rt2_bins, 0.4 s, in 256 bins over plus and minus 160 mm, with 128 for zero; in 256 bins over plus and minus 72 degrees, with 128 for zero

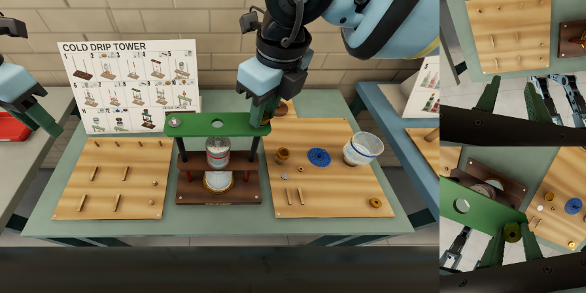R 442 -82 294, 1 1 -100, 63 -77 0, 27. L 416 322 296, 1 0 -100, -33 -94 0, 39. Base. Head 0 55. Camera 177 0 572, 57 0 -82, 0 -100 0

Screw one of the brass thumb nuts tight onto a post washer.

0 128 128 128 129 129 43 255 128 128 128 128 128 128 163 128 128 128 128 128
